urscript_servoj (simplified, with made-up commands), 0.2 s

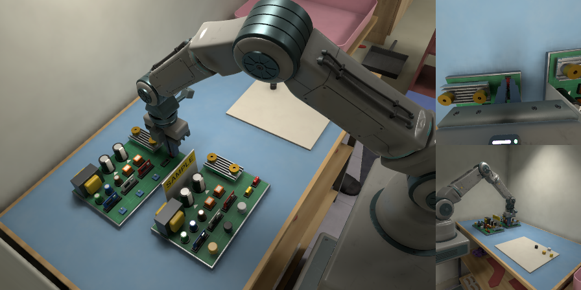R joints -18 49 -17 86 18 48 88, 640 72 38, 0 0 -100, -100 5 0, 6. Torso joints 458. Base. Camera 164 503 774, 39 -52 -76, -84 -54 -6
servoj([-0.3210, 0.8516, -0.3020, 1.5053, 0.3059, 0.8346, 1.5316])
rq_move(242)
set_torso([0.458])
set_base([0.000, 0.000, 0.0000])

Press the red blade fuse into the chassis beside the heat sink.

servoj([-0.3214, 0.8501, -0.3026, 1.5041, 0.3051, 0.8375, 1.5323])
rq_move(219)
